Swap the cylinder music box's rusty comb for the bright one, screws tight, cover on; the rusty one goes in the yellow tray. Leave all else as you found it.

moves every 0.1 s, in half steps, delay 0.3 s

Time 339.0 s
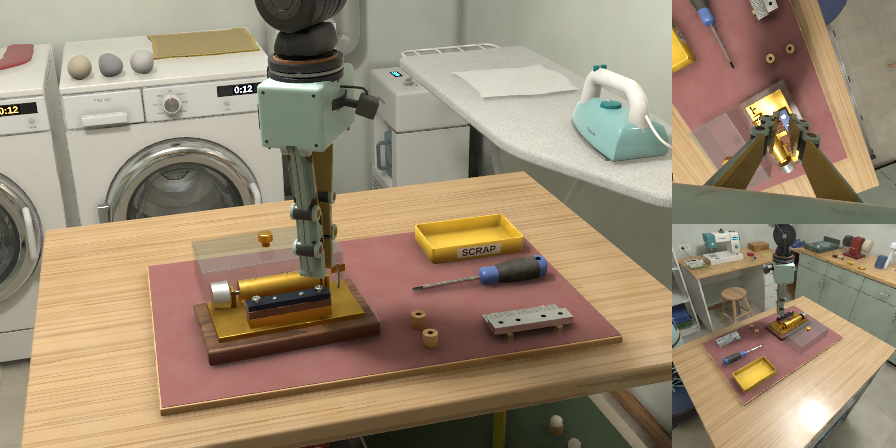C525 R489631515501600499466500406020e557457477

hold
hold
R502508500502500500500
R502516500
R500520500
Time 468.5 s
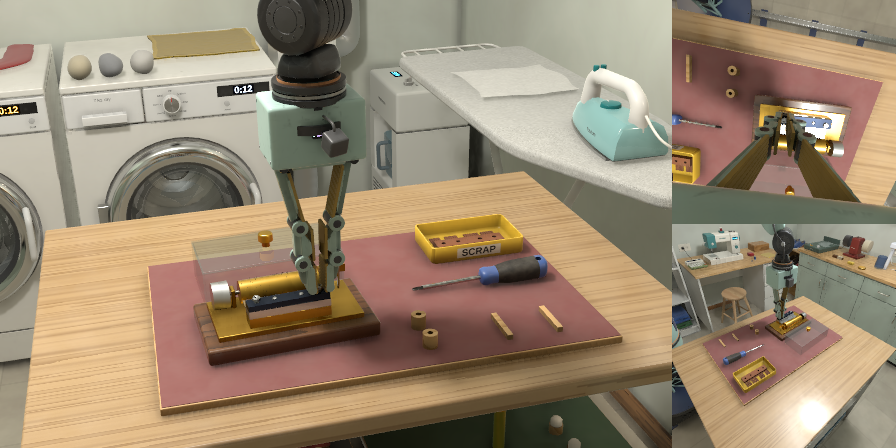C525 R489635515500600500400500495009e555459478

R500504500500582500500
R500504500500582500500
R500504500500582500500
R500504500500582500500
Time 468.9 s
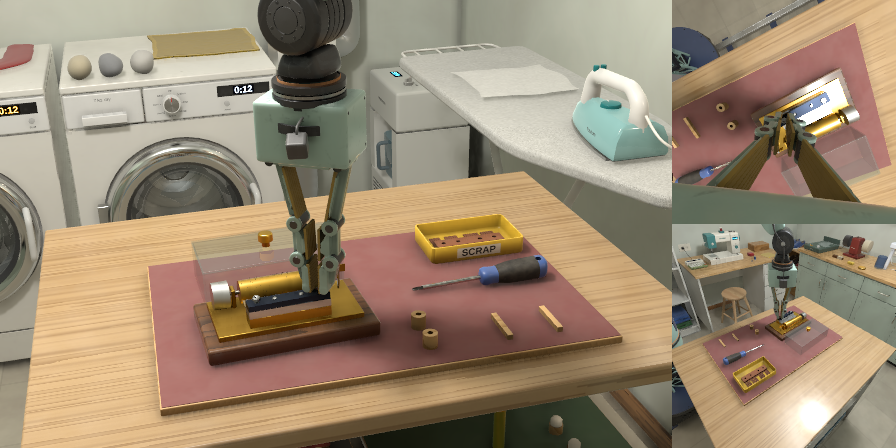C525 R489635515500600500412500547009e555459478

R500504500500582500500
R500504500500582500500
R500504500500582500500
R500504500500582500500
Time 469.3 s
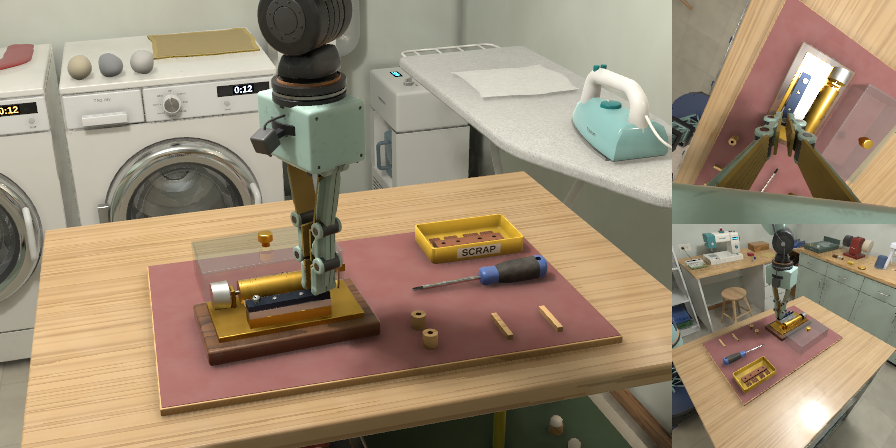C525 R489635515500600500455500589009e555459478

R500504500500582500500
R500504500500582500500
R500504500500582500500
R500504502500580500500
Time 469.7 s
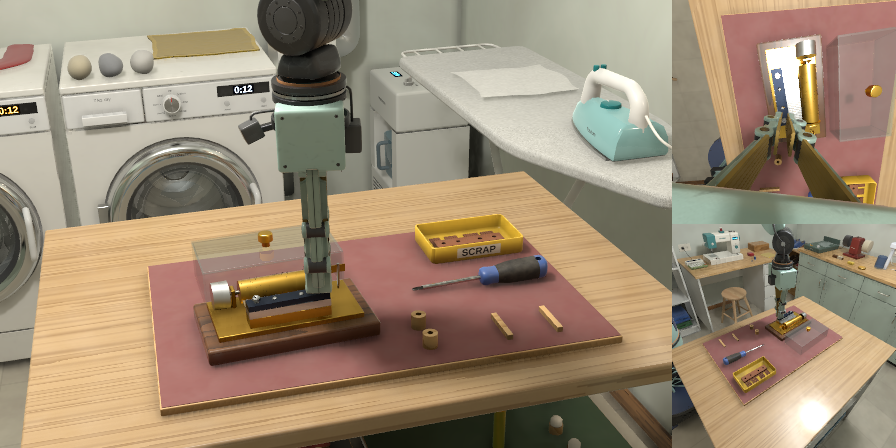C525 R489635515500600500514500599009e555459478

R500504502500580500500
R500504500500582500500
R500504500500582500500
R500504500500582500500
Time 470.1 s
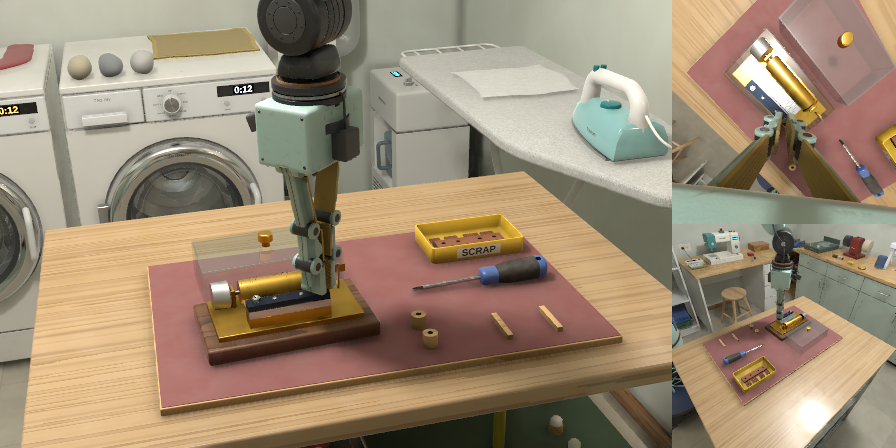C525 R489635515500600500568500574009e555459478

R500504502500582500500
R500504502500582500500
R500504502500582500500
R500502500500582500500
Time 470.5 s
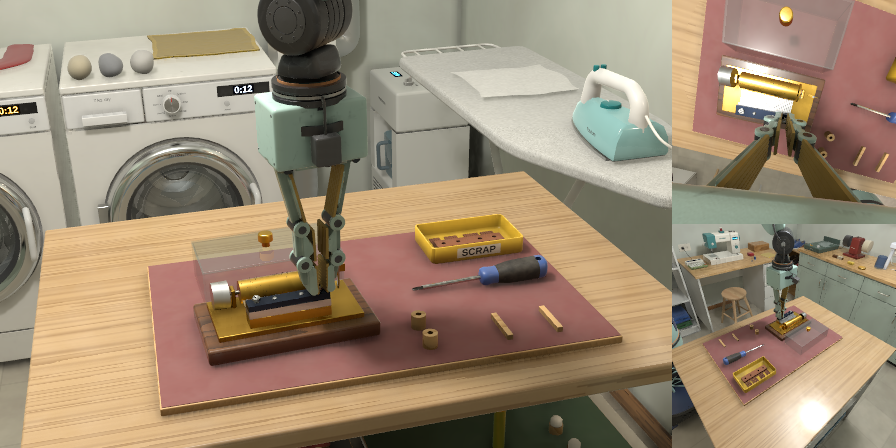C525 R489635515500600500598500522009e555459478

R500504500500582500500
R500504500500582500500
R500504502500582500500
R500502502500582500500
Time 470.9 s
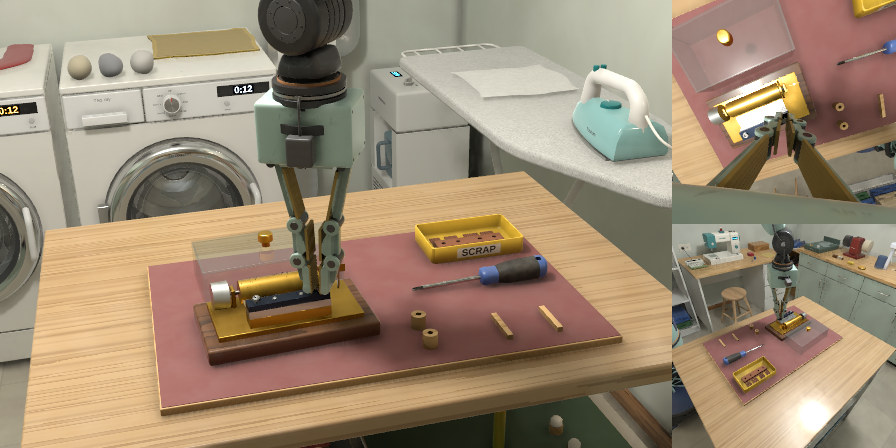C525 R489635515500600500589500455009e555459478

R500502500500582500500
R500502500500582500500
R500502500500580498500
R500502500500580498500
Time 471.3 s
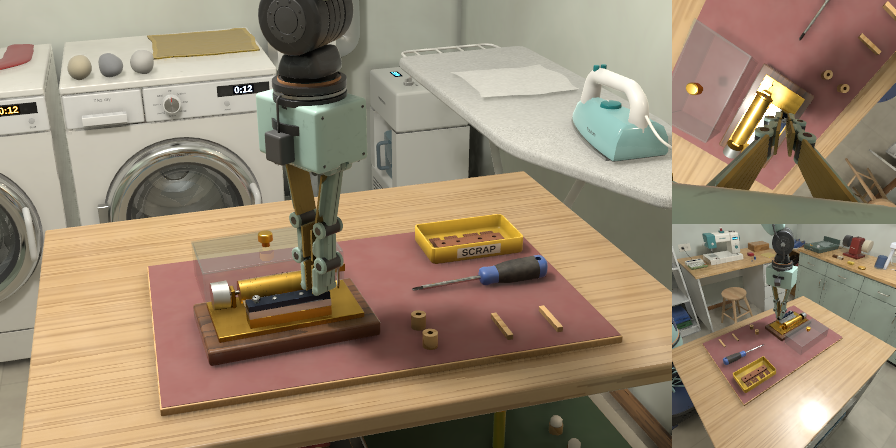C525 R489635515500600500547500412009e555459478

R500502500500582500500
R500502500500580502500
R500502500500552500500
hold
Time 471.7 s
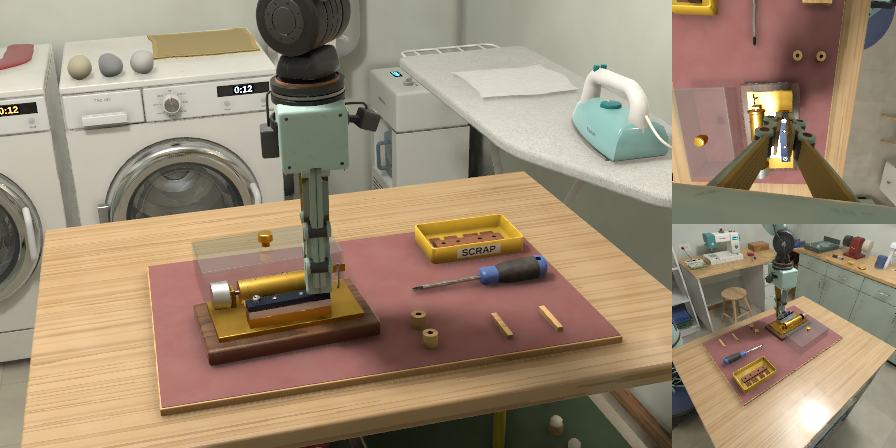C525 R489635515501600500496500400009e555459478

R500502500500502500500
hold
hold
R500502500500500498510
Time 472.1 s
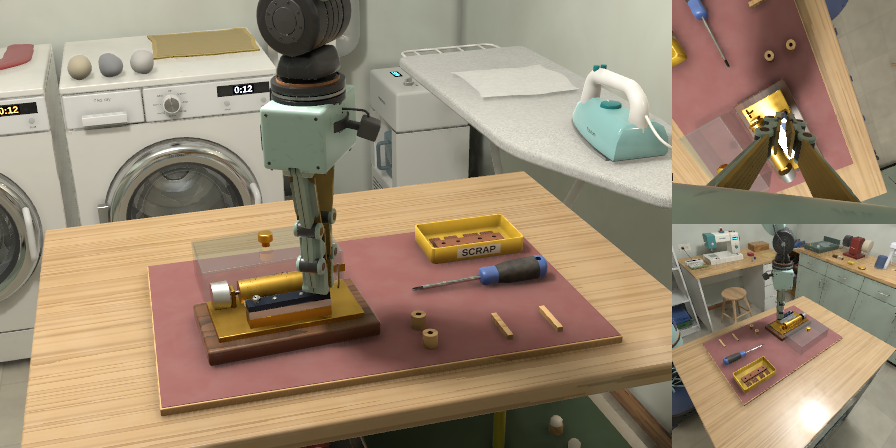C525 R489635515501600500466500406009e555459478

R500502500500500498508
hold
hold
R500500500500496500500
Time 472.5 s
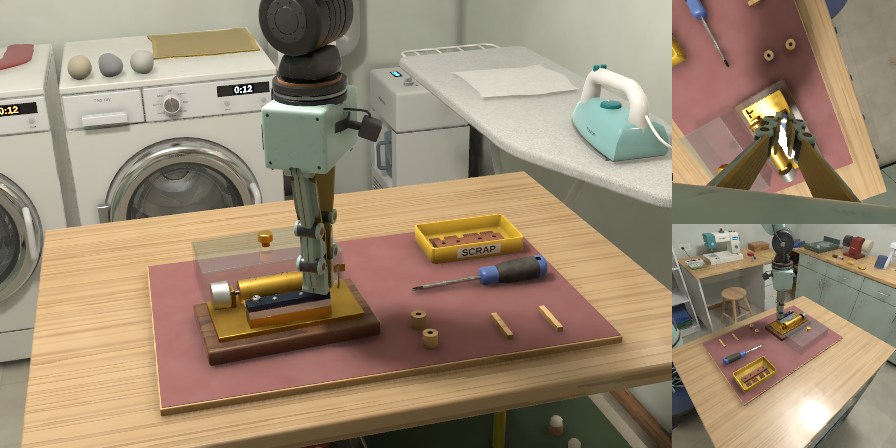C525 R489635515500600500466500406012e555459478

R500500500500476500500
R500500500500452500500
R500500500500434500500
R500498500500424500500
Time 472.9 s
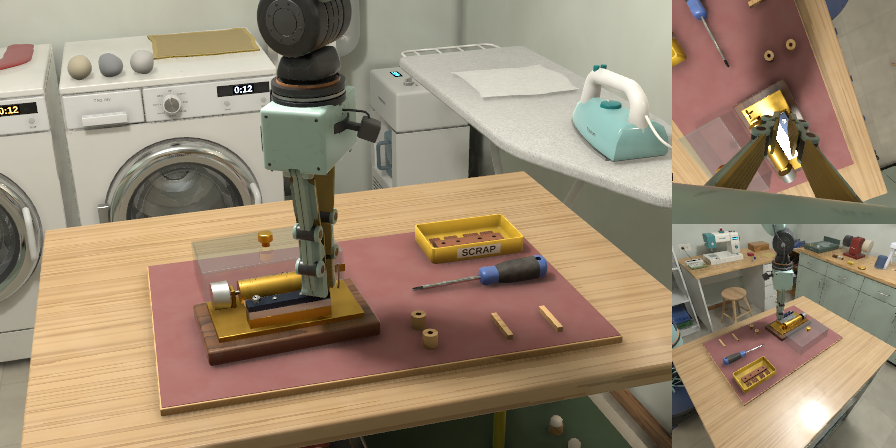C525 R489635515500600500469500405017e554459478

R500500500500420500500
R500500500500420500500
R500500502500420500500
R500500500500420500500
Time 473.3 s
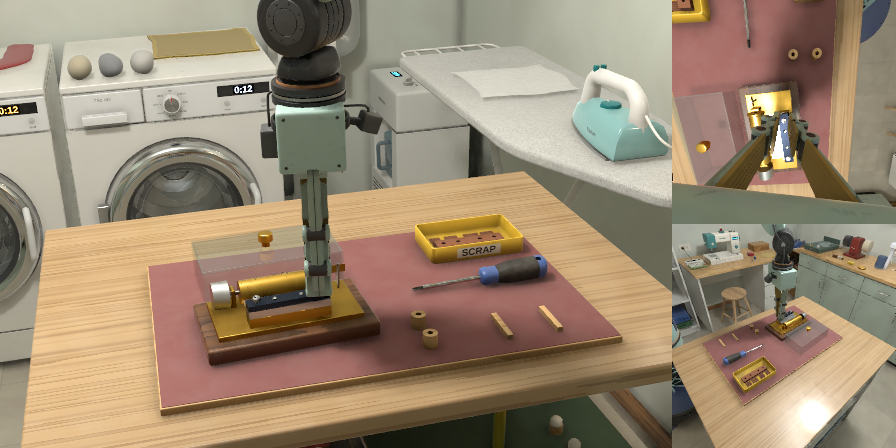C525 R489635515500600500519500402017e555459478

R500500500500420500500
R500500500500420500500
R500500500498420500500
R500500500498422500500
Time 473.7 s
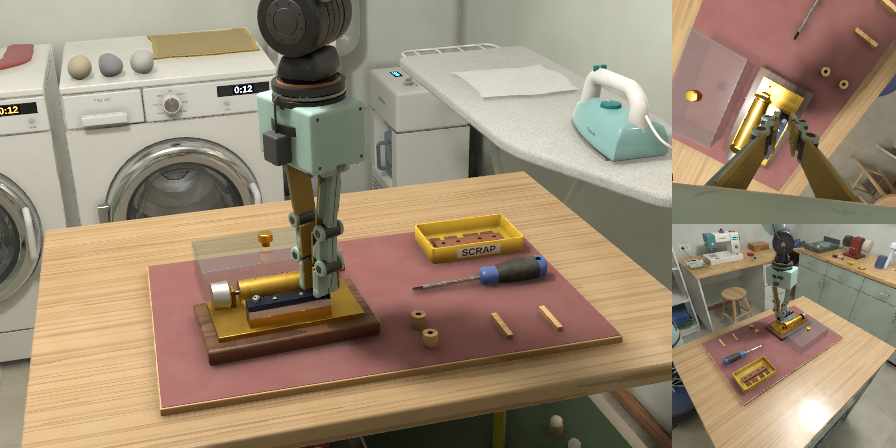C525 R489635515500600500577500436017e555459478

R500502500500420500500
R500500500500420500500
R500500500500420500500
R500500500500420500500
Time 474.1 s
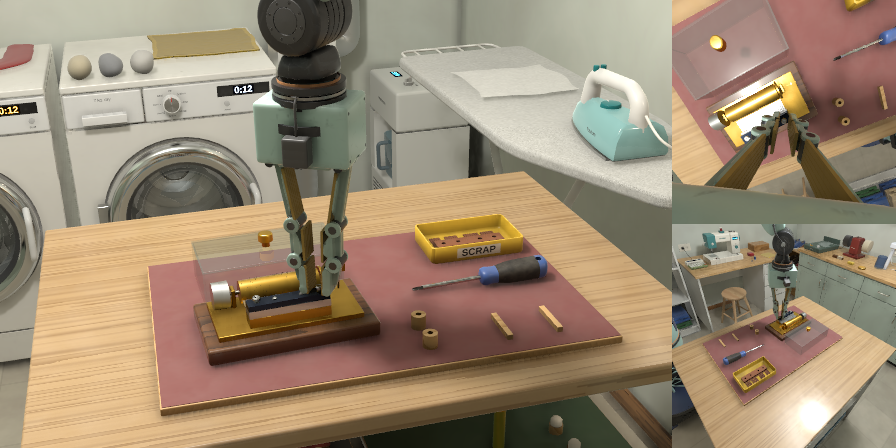C525 R489635515500600500600500490017e555459478

R500500500500420500500
R500500500500422500500
R500500500500422500500
R500500500500420500500
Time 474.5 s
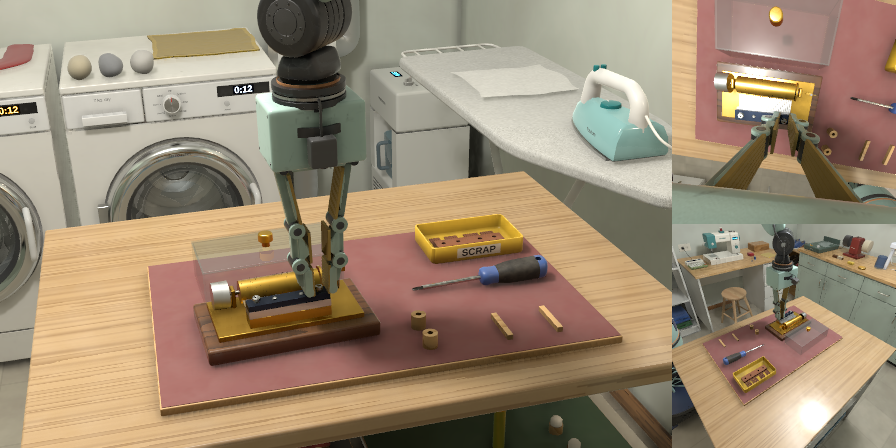C525 R489635515500600500587500549017e555459478

R500500500500420500500
R500500500500420500500
R500500500500420500500
R500500500500420500500
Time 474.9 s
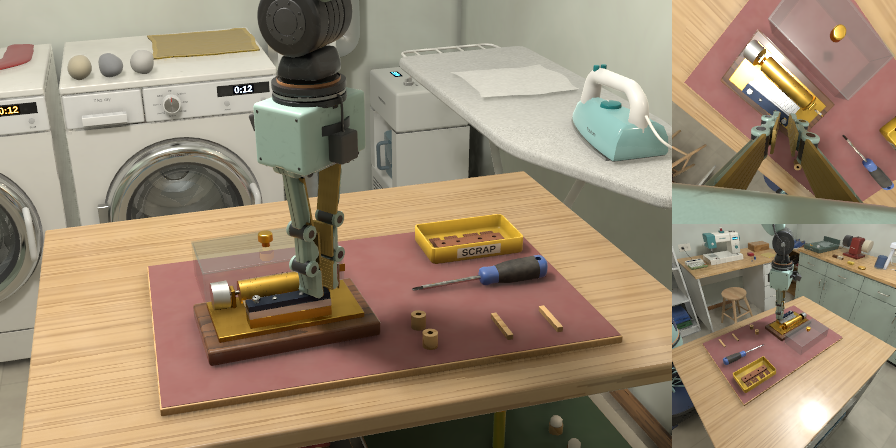C525 R489635515500600500551500586017e555459478

R500500500500420500500
R500500500500420500500
R500500500500422500500
R500500500500422500500
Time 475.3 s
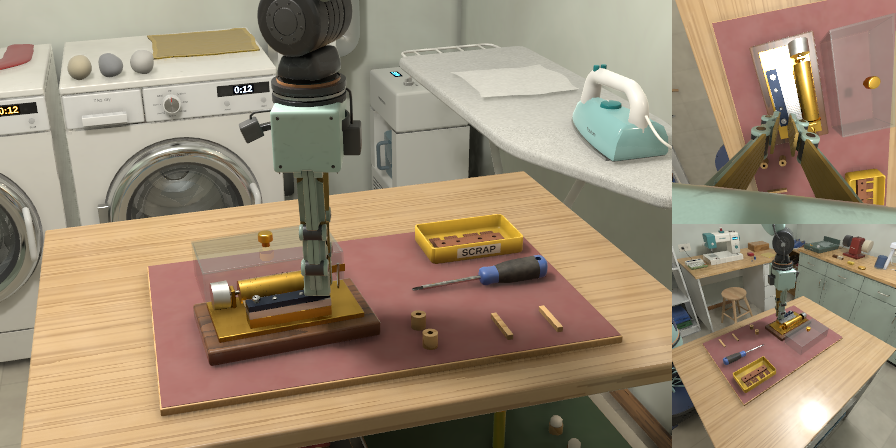C525 R489635515500600500486500599017e555459478

R500500500500420500500
R500500500500420500500
R500500500500420500500
R500500500500420500500
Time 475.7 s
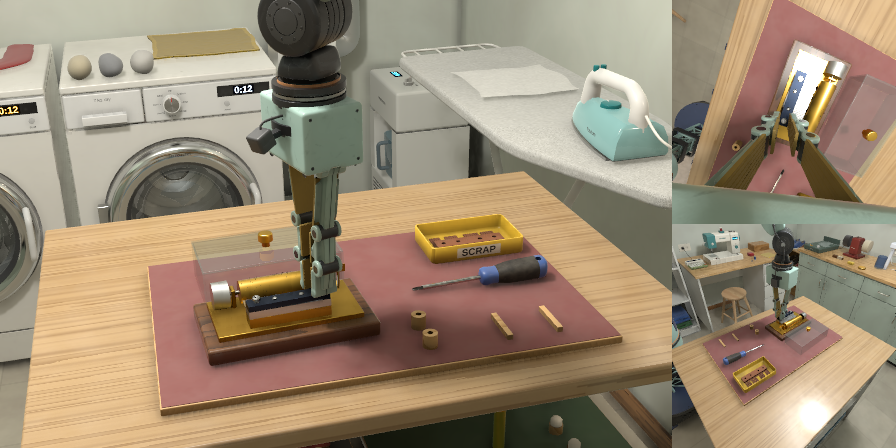C525 R489635515500600500438500579017e555459478

R500500500500420500500
R500500500500420500500
R500500500500420500500
R500500500500422500500
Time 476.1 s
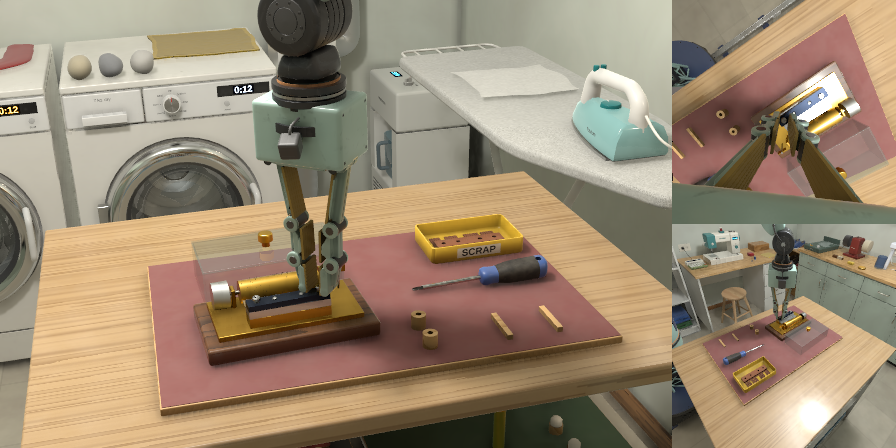C525 R489635515500600500402500522017e555459478

R500500500500422500500
R500500500500420500500
R500500500500424500500
R500500500500430500500
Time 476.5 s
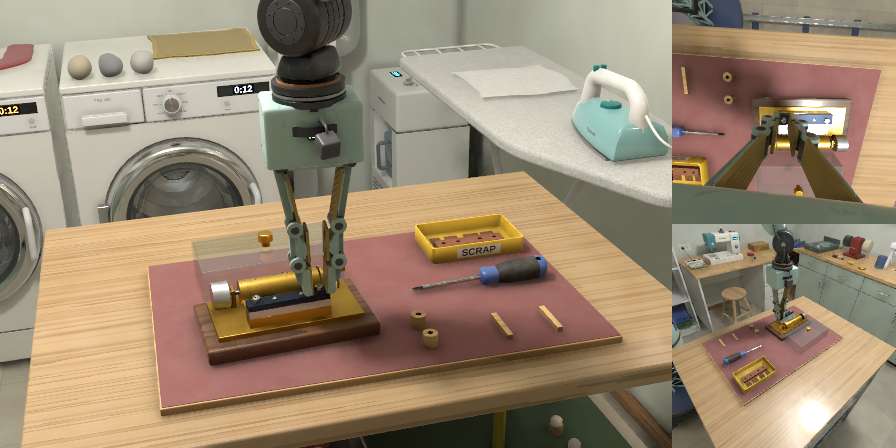C525 R489635515500600500405500470017e555459478

R500500500500450500483
R500500500500478500500
hold
hold
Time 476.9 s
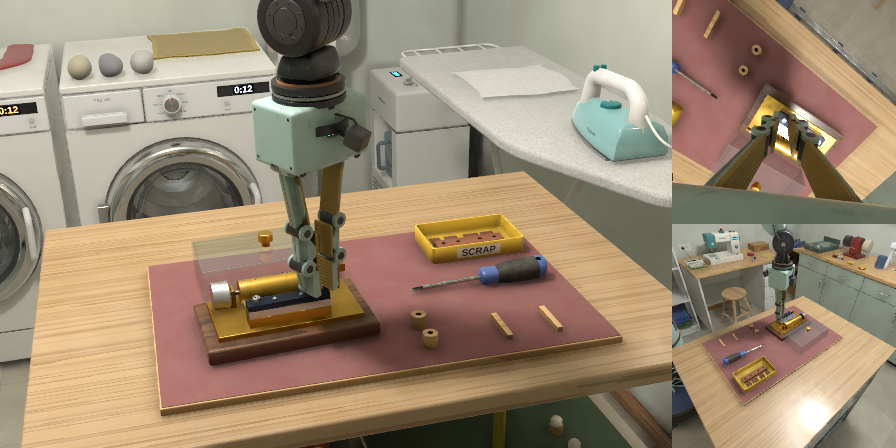C525 R489635515500600500434500425017e555459478

hold
hold
R500500500500518500500
R500500500500550500500
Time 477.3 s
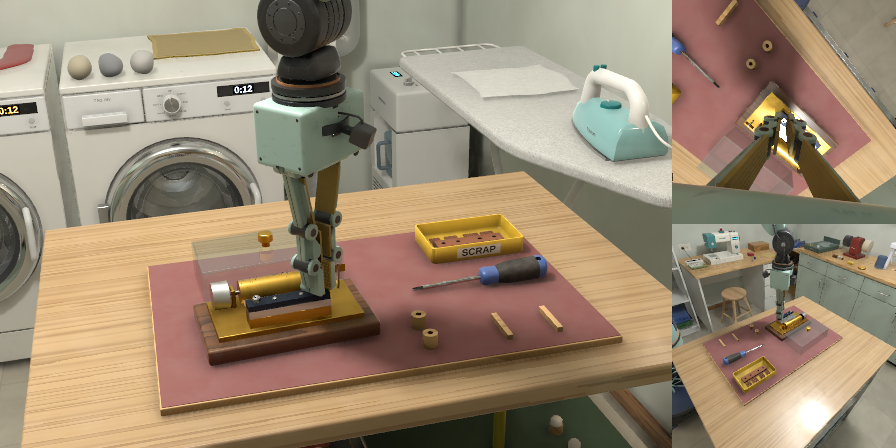C525 R489635515500600500437500422009e555459478

R500500500500574500500
R500500500500580500500
R500500500500580500500
R500500500500580500500
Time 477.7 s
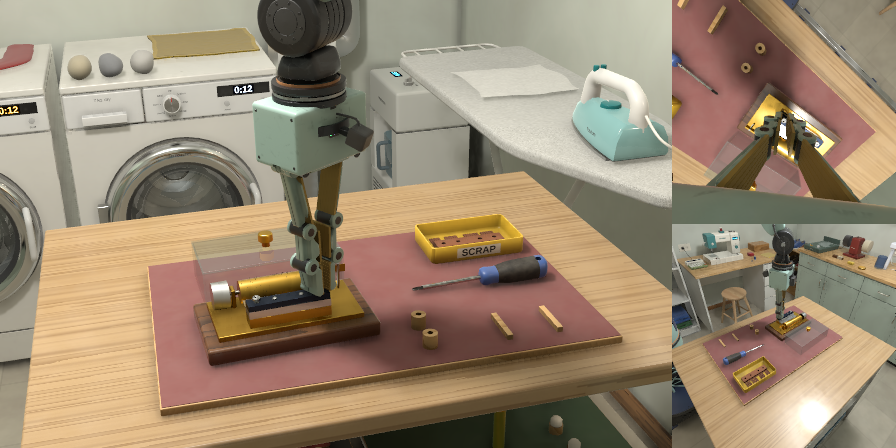C525 R489635515500600500416500446009e555459478

R500500500500582500500
R500500500500582500500
R500500500500580500500
R500500500500580500500
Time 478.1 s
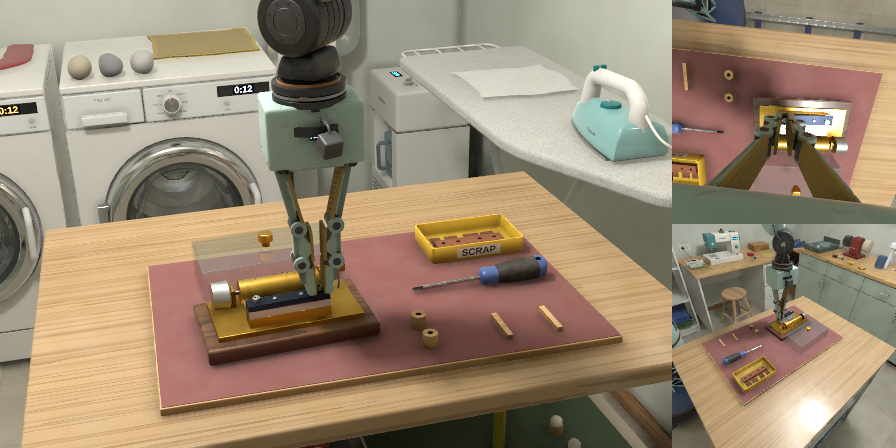C525 R489635515500600500400500504009e555459478

R498500500500580500500
R498500500500580500500
R498500500500580500500
R498500500500580500500
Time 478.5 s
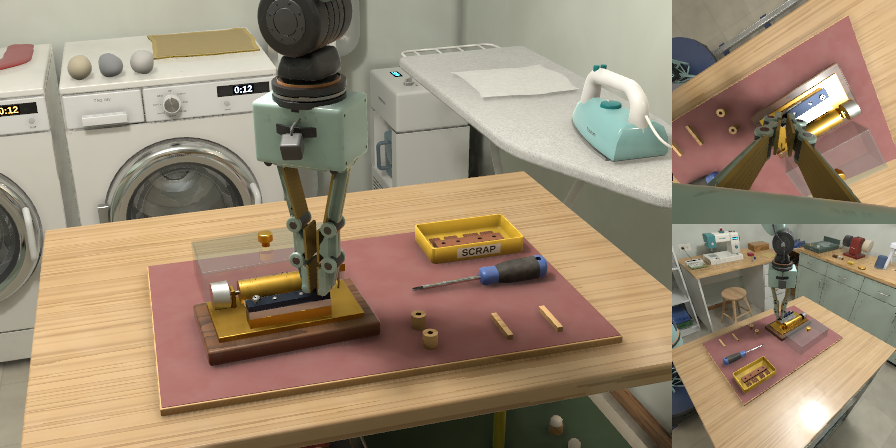C525 R490635515500600500416500554009e555459478

R498500500500580500500
R498500500500580500500
R498500500500580502500
R498500500500582502500
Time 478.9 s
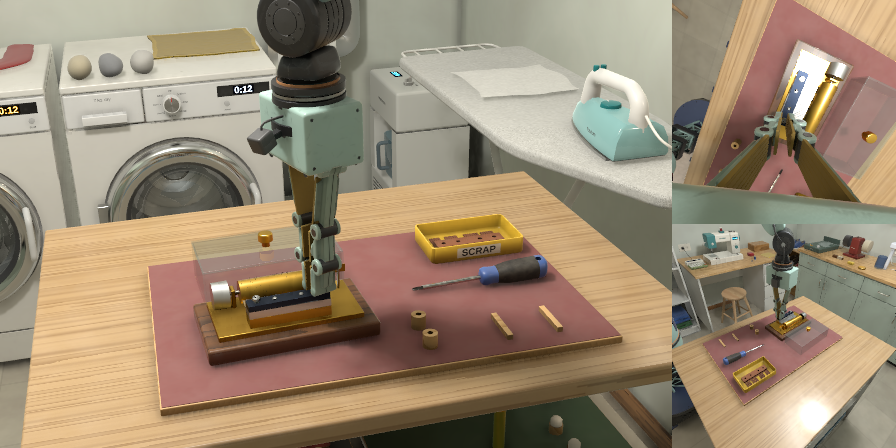C525 R490635515501600500469500595009e554460478

R498500502500582500500
R498500502500580500500
R498500502500580500500
R498500500502580502500
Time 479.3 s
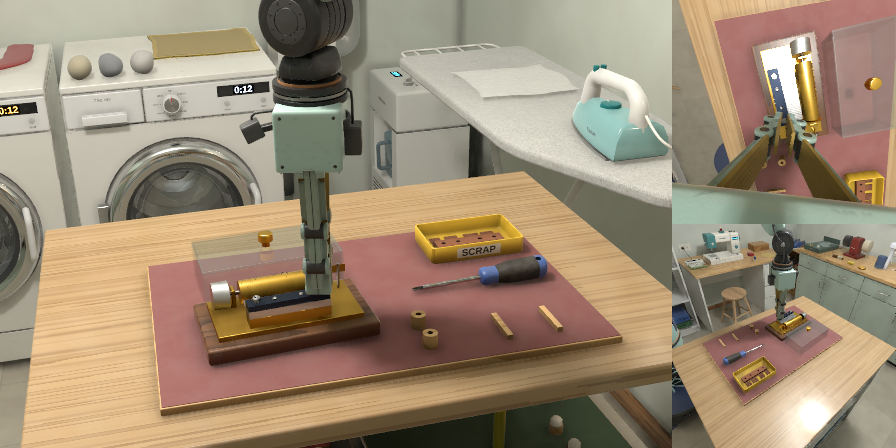C525 R490635515500600500522500598009e555459478

R498500502500580500500
R498500502500580500500
R498500502500582500500
R500500502502580500500
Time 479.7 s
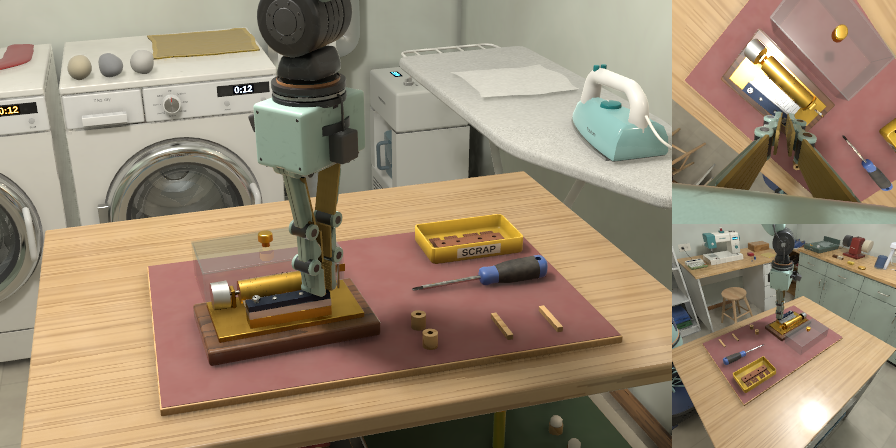C525 R490635514500600500573500568009e554459478

R500500502502580500500
R500500502500580500500
R500500502500580502500
R500500502502582500500
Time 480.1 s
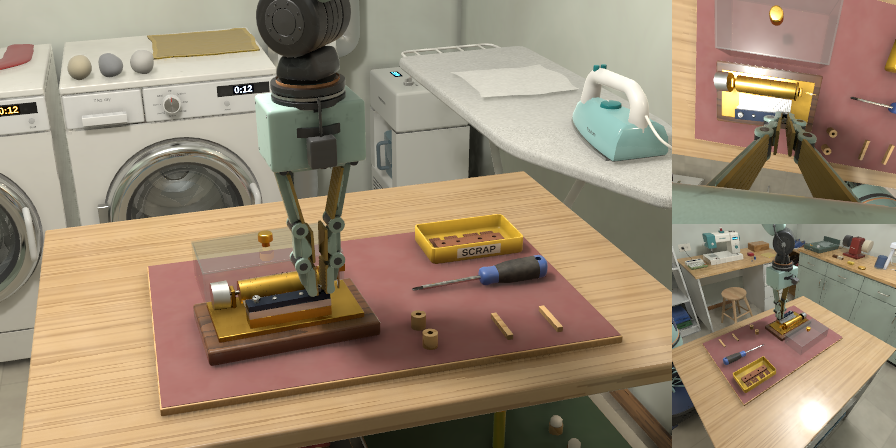C525 R489635514501600500599499514009e554460478

R500500502502582500500
R500500502500580500500
R500500502500580502500
R500500502500580500500
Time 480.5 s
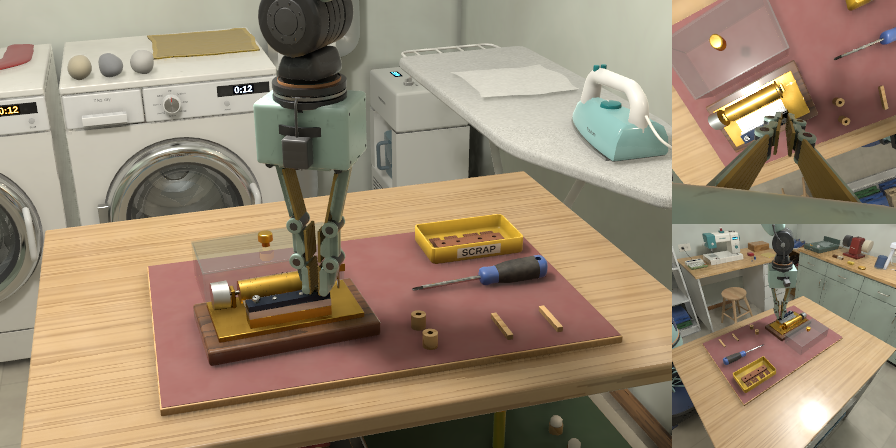C525 R489635514500600500589500454009e554459478

R500500502500580498500
R500500502500580500500
R500500500502582502500
R500500500502582500500
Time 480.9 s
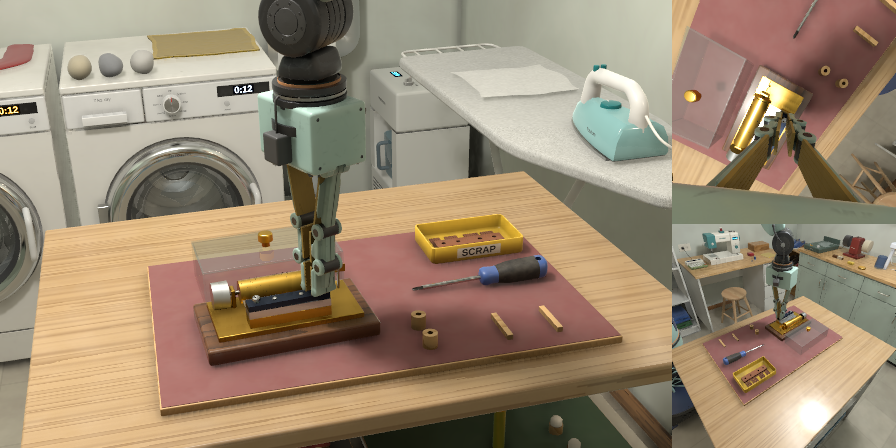C525 R489635515500600500547500412009e554460478

R500500500500580498500
R500500500498566500500
R500500500500534502500
hold
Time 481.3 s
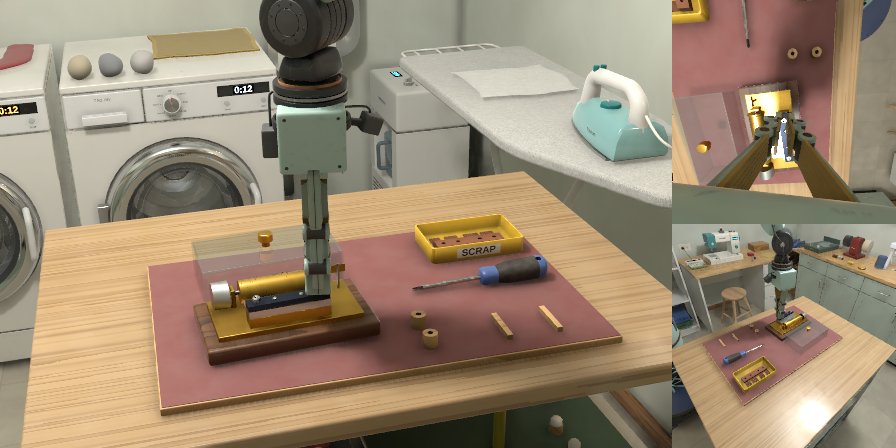C525 R489635515501600500480500402009e554460478

R500500500
hold
R500500500500500500510
R500500500500500500508
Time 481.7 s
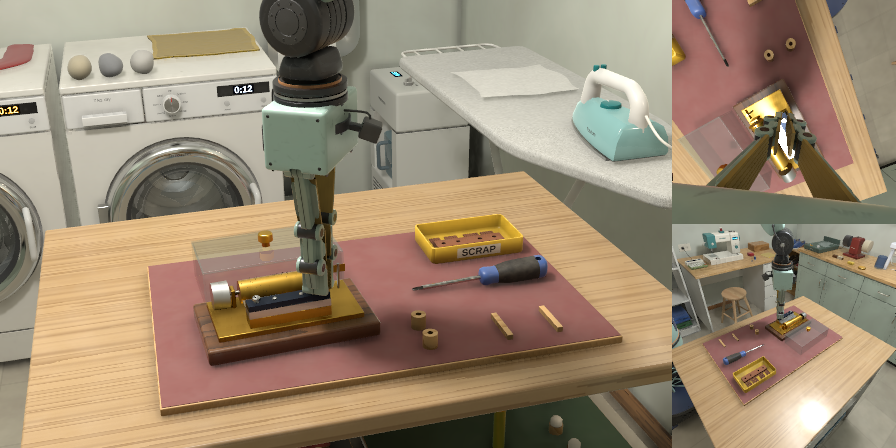C525 R489635515500600500466500406009e554459478

hold
hold
R500500500500488500500
R500498500500464500500
